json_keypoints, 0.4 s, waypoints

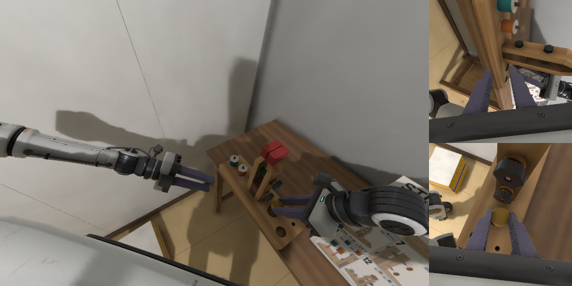R 368 -140 80, 23 43 -88, 87 -49 -1, 32. L 371 103 102, 19 -88 -44, 35 -36 86, 33. Base. Head 15 47. Camera 147 21 562, 66 18 -73, 26 -97 0
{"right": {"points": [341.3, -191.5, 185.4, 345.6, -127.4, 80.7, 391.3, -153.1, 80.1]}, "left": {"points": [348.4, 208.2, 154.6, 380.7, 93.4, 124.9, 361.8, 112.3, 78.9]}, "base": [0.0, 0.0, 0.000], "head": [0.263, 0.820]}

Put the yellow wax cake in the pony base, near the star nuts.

{"right": {"points": [336.7, -188.6, 168.3, 343.7, -125.5, 64.2, 382.1, -144.5, 64.1]}, "left": {"points": [348.7, 208.4, 154.4, 381.0, 93.6, 124.7, 362.1, 112.5, 78.7]}, "head": [0.262, 0.820]}
